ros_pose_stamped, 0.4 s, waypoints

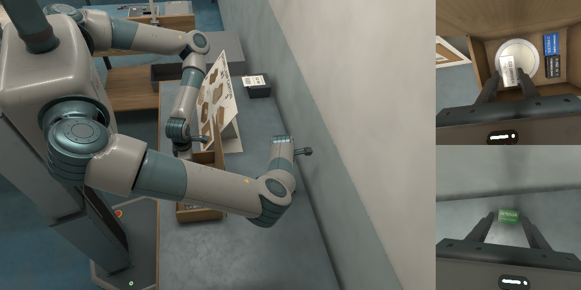R 707 -216 32, 26 -15 -95, -48 -88 1, 75. L 346 -28 72, 13 -4 -99, -27 -96 0, 48. Base. Camera 210 -642 1050, 23 56 -80, 93 -37 1
right_pose: {position: {x: 0.7069, y: -0.2158, z: 0.0317}, orientation: {x: 0.958, y: -0.243, z: 0.148, w: 0.040}}
right_gripper: {position: 0.0750}
left_pose: {position: {x: 0.3457, y: -0.0284, z: 0.0725}, orientation: {x: 0.989, y: -0.134, z: 0.067, w: 0.009}}
left_gripper: {position: 0.0481}
base: {forward: 0.0000, left: 0.0000, turn_left: 0.000}

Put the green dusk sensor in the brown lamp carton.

right_pose: {position: {x: 0.7099, y: -0.2179, z: 0.0203}, orientation: {x: 0.956, y: -0.247, z: 0.151, w: 0.040}}
right_gripper: {position: 0.0460}
left_pose: {position: {x: 0.3562, y: -0.0115, z: 0.1555}, orientation: {x: 0.997, y: -0.028, z: 0.067, w: 0.003}}
base: {forward: 0.0001, left: 0.0000, turn_left: 0.001}
